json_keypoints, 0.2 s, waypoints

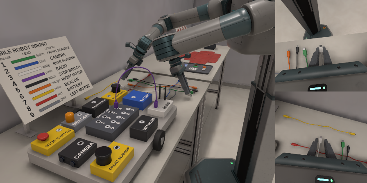R 690 -218 78, 49 -16 -86, -31 -95 0, 28. L 317 -65 46, -41 18 -89, 39 92 1, 16. Base. Camera 567 1122 542, 3 -92 -39, -100 -3 0
{"right": {"points": [631.7, -198.4, 180.9, 697.6, -194.9, 77.8, 682.6, -240.4, 77.8]}, "left": {"points": [366.6, -86.3, 153.5, 324.3, -48.1, 46.4, 310.2, -81.1, 46.2]}, "base": [0.0, 0.0, 0.000]}

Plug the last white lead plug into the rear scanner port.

{"right": {"points": [602.0, -187.0, 158.4, 685.6, -189.6, 69.1, 670.6, -235.1, 69.3]}, "left": {"points": [349.9, -78.1, 168.0, 324.2, -56.3, 52.4, 316.3, -74.7, 52.4]}, "base": [0.1, 0.2, 0.000]}
